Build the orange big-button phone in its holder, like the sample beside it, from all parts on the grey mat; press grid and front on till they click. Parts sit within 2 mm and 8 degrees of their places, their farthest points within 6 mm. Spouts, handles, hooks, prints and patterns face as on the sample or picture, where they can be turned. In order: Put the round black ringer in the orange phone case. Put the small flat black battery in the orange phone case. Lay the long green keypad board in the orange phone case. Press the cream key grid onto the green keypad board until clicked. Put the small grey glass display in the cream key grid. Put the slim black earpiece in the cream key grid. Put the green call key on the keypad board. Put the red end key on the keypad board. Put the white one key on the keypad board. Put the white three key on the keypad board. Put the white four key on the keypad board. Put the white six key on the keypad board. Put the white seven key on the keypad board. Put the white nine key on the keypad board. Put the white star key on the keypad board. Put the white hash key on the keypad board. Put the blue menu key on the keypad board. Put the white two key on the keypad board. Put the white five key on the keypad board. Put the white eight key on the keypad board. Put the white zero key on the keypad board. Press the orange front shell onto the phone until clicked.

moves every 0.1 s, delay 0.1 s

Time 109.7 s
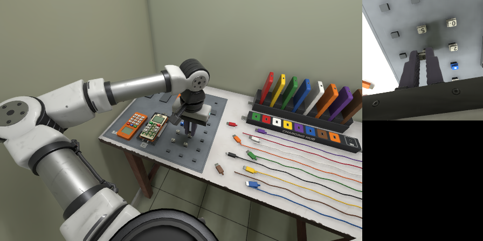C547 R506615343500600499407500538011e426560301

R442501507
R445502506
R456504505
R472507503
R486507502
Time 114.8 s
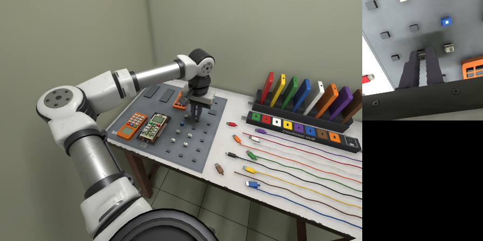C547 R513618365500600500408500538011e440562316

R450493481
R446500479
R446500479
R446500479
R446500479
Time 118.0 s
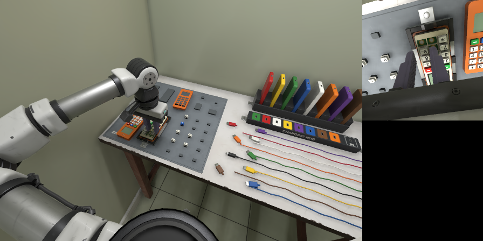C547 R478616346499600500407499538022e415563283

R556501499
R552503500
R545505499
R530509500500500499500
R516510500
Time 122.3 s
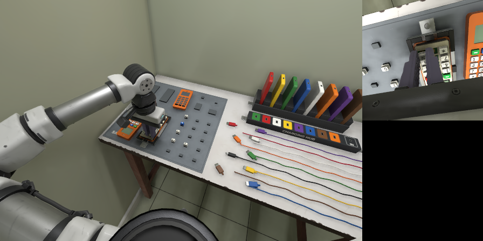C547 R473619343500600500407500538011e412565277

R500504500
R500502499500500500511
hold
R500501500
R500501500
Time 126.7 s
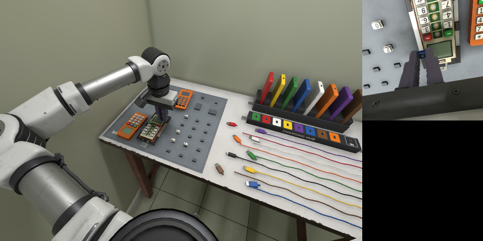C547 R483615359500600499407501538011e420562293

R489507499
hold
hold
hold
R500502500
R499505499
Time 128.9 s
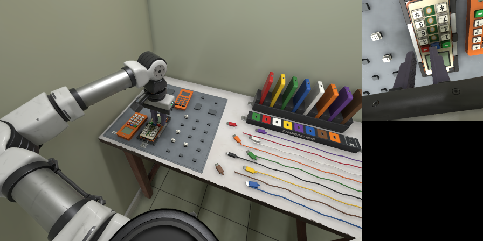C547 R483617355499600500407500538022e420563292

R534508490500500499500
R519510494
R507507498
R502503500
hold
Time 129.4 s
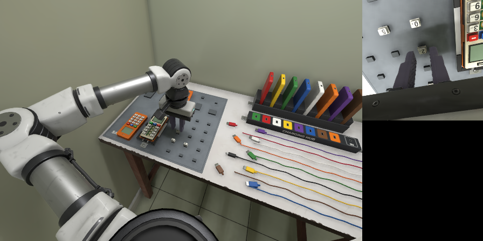C547 R497620351500600500407500538022e424563299

hold
R500500500
R500502500
R500506500
R500509500
R500508500
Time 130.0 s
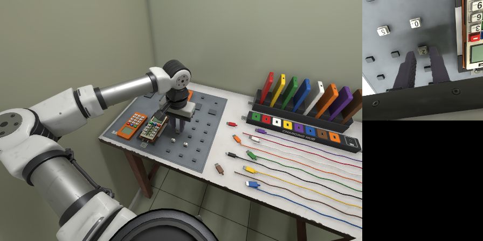C547 R497620351500600500407500538022e424564299

R500505500
hold
R500501500
R500500500500500501487
hold
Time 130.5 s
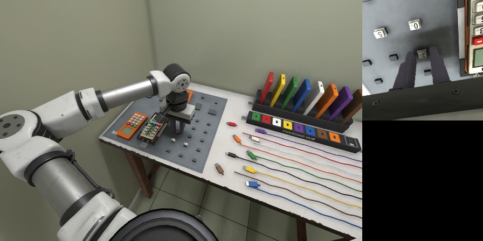C547 R497623351500600500407500538022e424565299

hold
hold
hold
hold
hold
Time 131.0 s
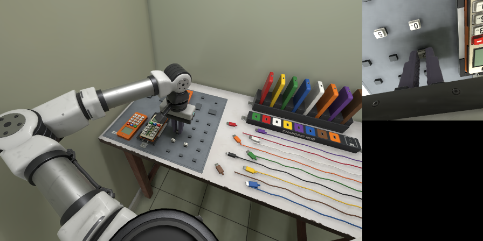C547 R497623351499600500407500538012e424564300

R500495500500500500497
R498490500
R491482501
R481479503
R467483505
R456492506
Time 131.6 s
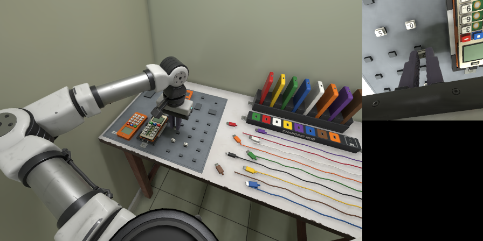C547 R495618351499600500407499538012e423562297

R455500506
R461503506
R474506504
R485507502
hold
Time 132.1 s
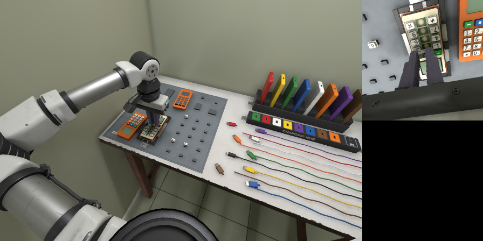C547 R475616354500600500407500538012e416563287

R498502500
hold
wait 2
R501502500500501500500
R502504500
R501505500500501500500
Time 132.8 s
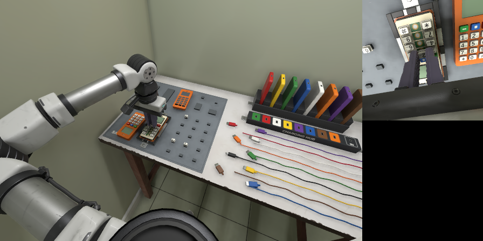C547 R473618354499600500408500538012e416564286

R500504500
R500503500
R500502500500500500511
hold
R500500500
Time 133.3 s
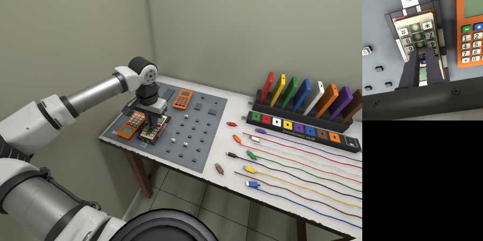C547 R474620355499600500408500539012e416565286

hold
hold
hold
R500499500
R502494499
R506490497
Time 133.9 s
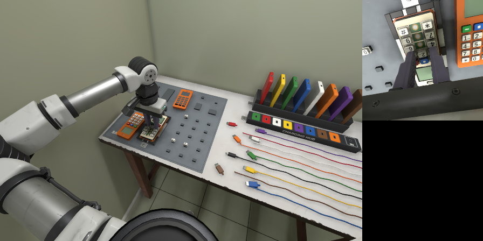C547 R474619354499600500408500539023e416565286

R520491488
R535495479
R546499473
R550500471500500499500
R549502471
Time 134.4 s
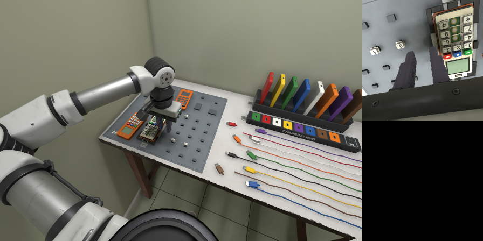C547 R486616347499600500408499539023e418562289

R544504474
R531508482500499500500
R517510490
R506507496
R501503499500500499500
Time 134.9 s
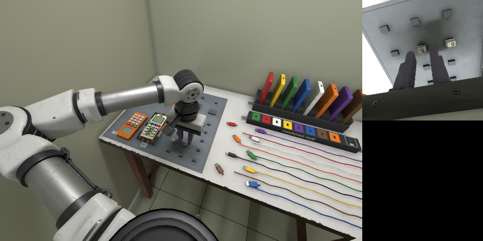C547 R504619337499600500407499538023e423561298

hold
hold
hold
R500504500
R500508500
R500509500
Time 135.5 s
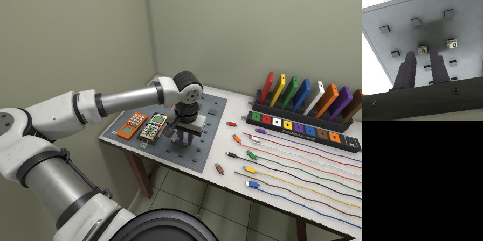C547 R505620336500600501407500538023e423562298

R500507500
hold
R500501500499500501500
R500500500
R500500500500500500487
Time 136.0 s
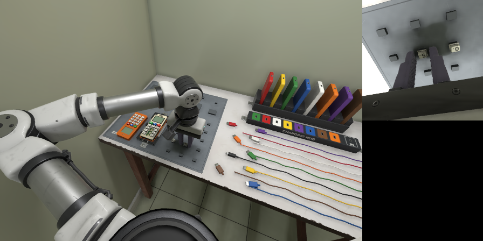C547 R505623336500600500407500538023e423563298

hold
hold
hold
hold
hold
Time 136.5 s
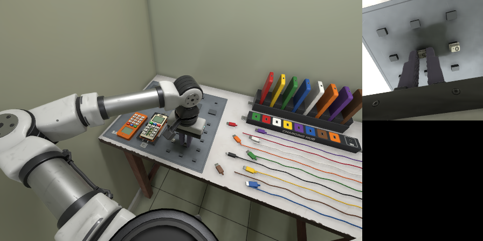C547 R505623336500600500407500538012e423563298

R500497500
R500493500500500500497
R495486502
R486480507
R475480512
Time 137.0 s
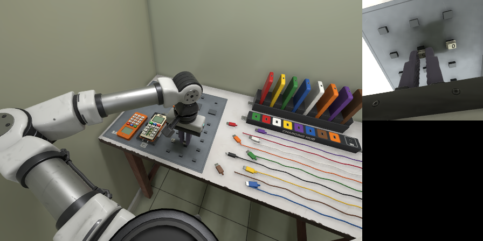C547 R504620337500600500407500538011e423562297

R463488518
R456496521
R453499522
R456501521
R460502519
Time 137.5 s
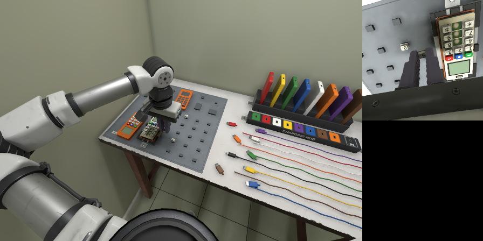C547 R484615346500600500407500538011e417562287

R469505514
R480506509
R491506504
R497503502
hold
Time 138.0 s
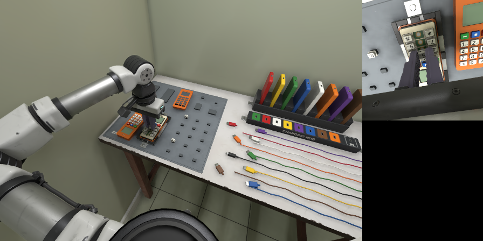C547 R472617351500600500408500538011e414564283

hold
hold
R501503500
R501505500
R501506500
R500504500
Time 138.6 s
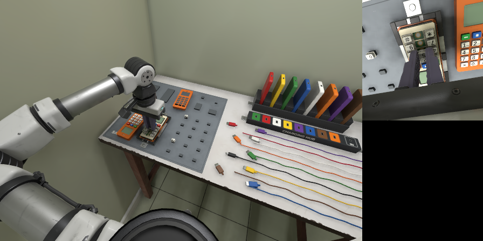C547 R472619351500600500407500538011e414565283

R500502500
R500501500500500500511
hold
hold
hold
hold
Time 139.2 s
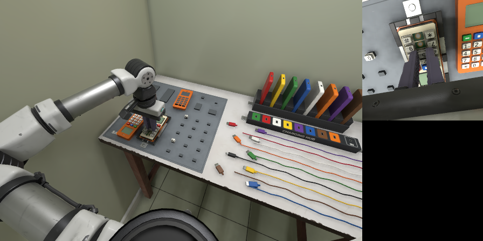C547 R472620351500600500407500538012e414565283

hold
R500499500
R500495500
R503491502
R514491509
R527495516
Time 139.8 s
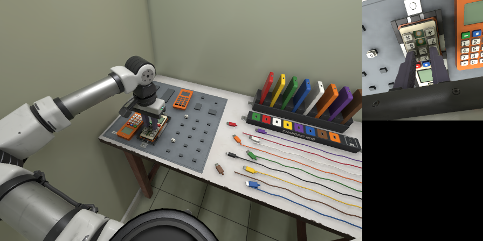C547 R473617352500600500407500538022e415564283

R538498522
R543500525500501500500
R545500527
R545500527
R541502525
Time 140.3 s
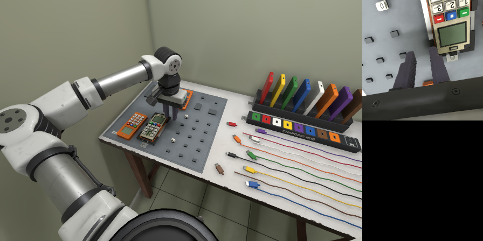C547 R491616362500600500408500539022e426562301

R535505521
R523509514
R512510507
R503507502
hold
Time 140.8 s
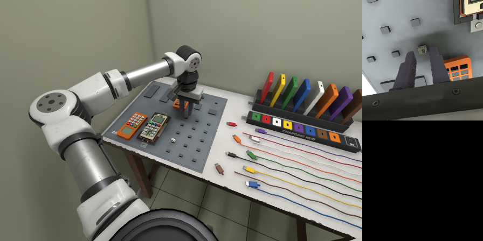C547 R506620372500600500408500539022e437563314

hold
hold
R500504500
R500507500
R500509500500499500500
R500507500
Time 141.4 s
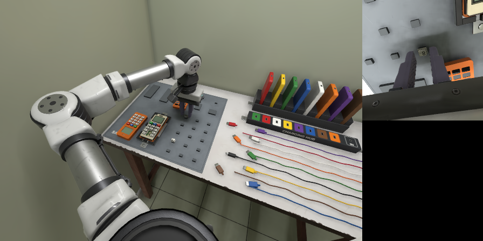C547 R506622372500600500408500539022e437564314

R500504500
hold
hold
R500500500500500500487
hold
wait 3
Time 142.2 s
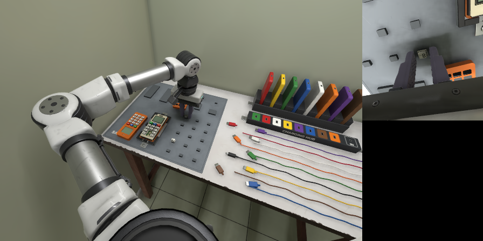C547 R506623372500600500408500538019e437565314

hold
R500497500
R500491500500500500497
R494484496
R483478489
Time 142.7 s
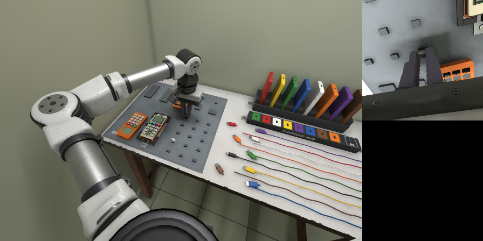C547 R506621371500600500408500538011e437565314

R470481480
R460489473
R454497470
R453500469
R455501470
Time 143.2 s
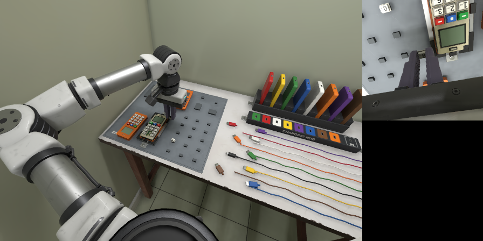C547 R488615360500600500407500538011e425562300

R458502472
R466504478
R478506486
R490507493
R497504497
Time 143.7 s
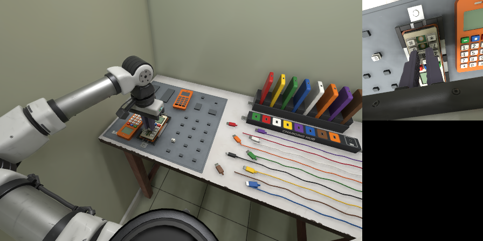C547 R472617349500600500408500538011e414564281

hold
hold
hold
R500503500
R500505500
R500505500
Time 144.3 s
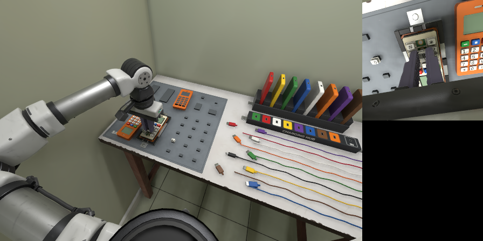C547 R471618348500600500408500538011e413564280

R500504500
R500503500
R500502500500500500511
hold
hold
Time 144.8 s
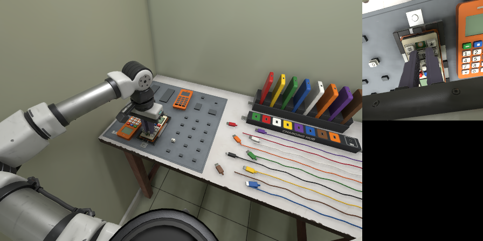C547 R471620348500600500408500538011e413565280

hold
hold
hold
R500499500
R501494499
R506490498
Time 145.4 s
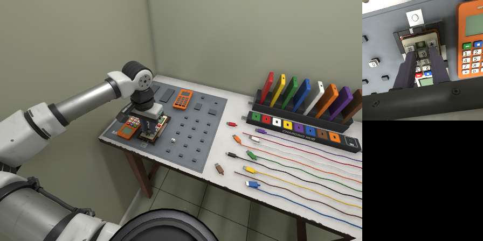C547 R471619348500600500408500538022e413565280

R521491493
R538496488
R547501484
R546504484
R532508489e509504519
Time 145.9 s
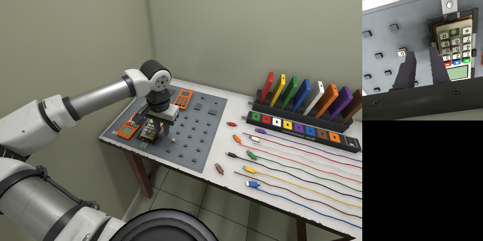C547 R486617343500600500408500538022e416562285

R518510494
R506508498
R502503499
hold
R500500500
hold
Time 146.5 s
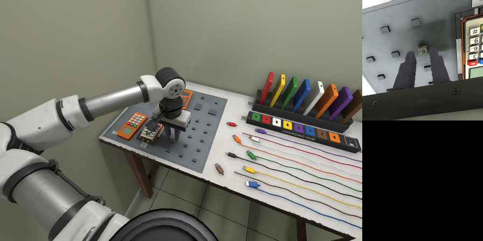C547 R492622341500600500407500538022e418566291

hold
R500504500
R500508500
R500509500
R500507500
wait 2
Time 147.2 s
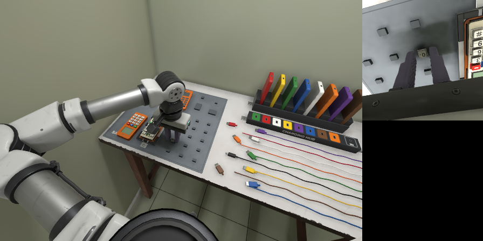C547 R492625341500600500407500538022e417568291

hold
R500500500500500500487
hold
hold
hold
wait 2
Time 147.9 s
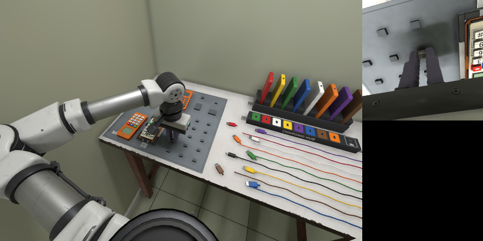C547 R492626341500600500407500538012e417568291

R500497500
R500493500500500500497
R495486501
R487479503
R475480505
R462487507
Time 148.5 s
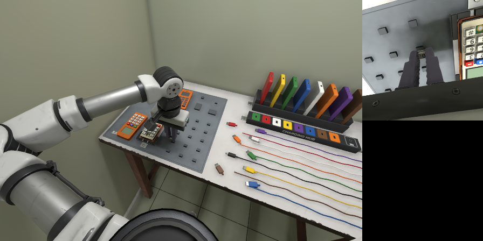C548 R490620342500600500407500538011e417565289

R456496508
R458501508
R468505506
R480507504
R491506502
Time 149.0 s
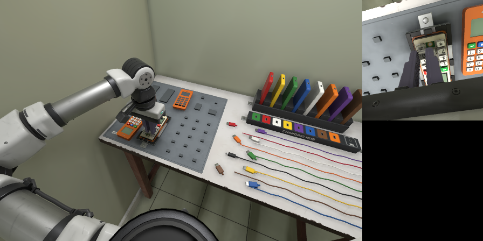C547 R471618345500600500407500538011e412567278

hold
hold
R500500500
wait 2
R500502500
R500505500
R500506499
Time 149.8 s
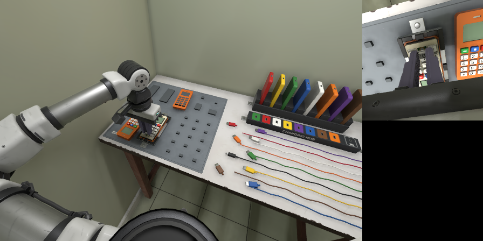C547 R468620346500600500407500538011e411568277

R500505499
R500503500
R500502500500500500511
hold
hold
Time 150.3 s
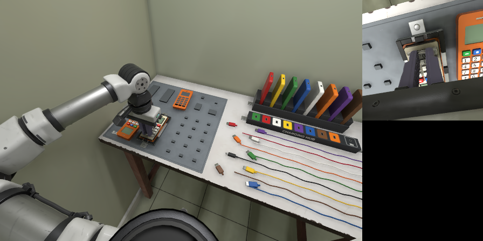C547 R468622345500600500407500538011e411569277

hold
hold
hold
R500499500500500500540
R500494500500500500540
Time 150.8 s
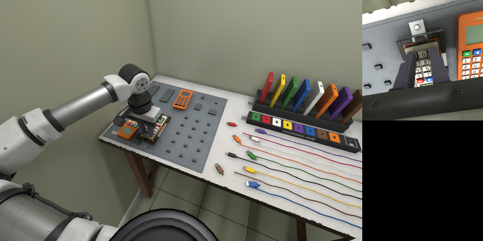C547 R468622345500600500407500538022e411569277

R500488500500500500532
R500485500
R500486500
R500491500
hold
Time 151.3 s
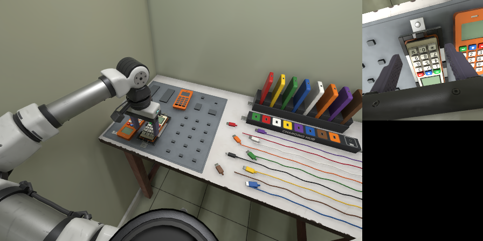C547 R468617345500600500407500538069e411566277

hold
hold
R503501505
R507501511
R514501522
R519501531500499500500
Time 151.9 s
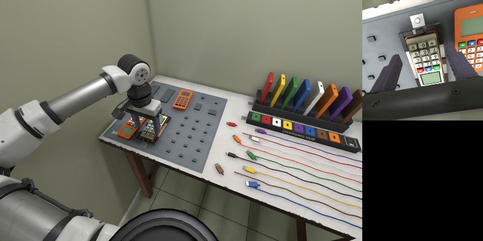C547 R469616347500600500407500538069e412566279

R524502539
R526503543500498500500
R528502545
R528502545501498500500
R528502545501498500500
